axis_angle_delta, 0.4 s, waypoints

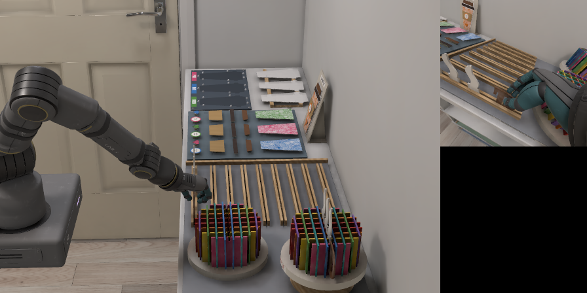R 465 95 871, 0 47 -88, 100 0 -1, 12, tips 12 27 105, 18 51 105, 4 52 105. Base. Camera 491 -1344 1811, 2 87 -49, 100 -3 0

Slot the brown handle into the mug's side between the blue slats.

position: 0.0 0.0 -0.1; rotation: -0.77 -0.55 -0.33 0.1; gripper: 0.0; thumb: 0.1 0.6 0.0; index: 0.0 -0.8 -0.1; middle: 0.0 -0.8 -0.1
base: 0.0 0.0 0.0
